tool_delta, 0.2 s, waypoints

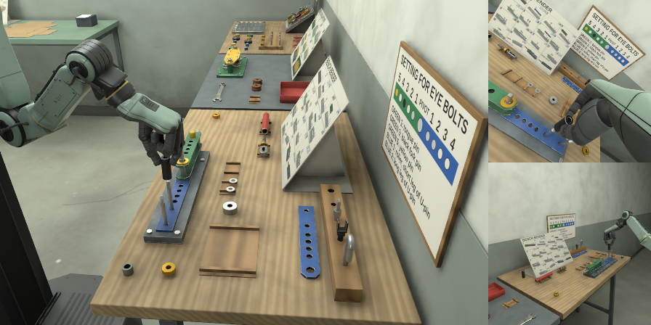R -187 453 796, 0 100 -1, 100 0 -8, 7, tips 19 38 149, 21 74 150, 8 54 76, -13 51 68. Base. Camera 626, -1 50 86, 100 1 0

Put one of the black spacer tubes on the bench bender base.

R499499504498502500493t501511498i502489497m500500500r500499500 B500500500
